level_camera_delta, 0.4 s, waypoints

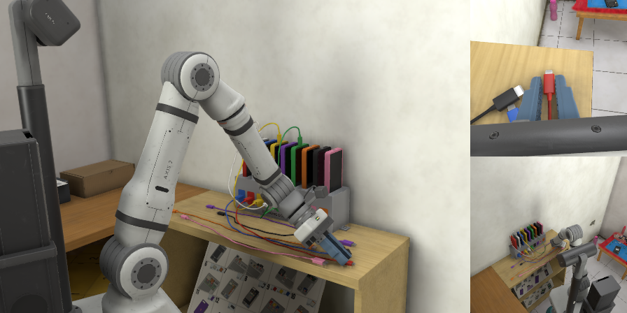R 238 517 1069, 66 65 -37, -48 0 -88, 15. Camera 532, -1 24 97, 100 4 0

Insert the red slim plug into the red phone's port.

R501502500500500499485
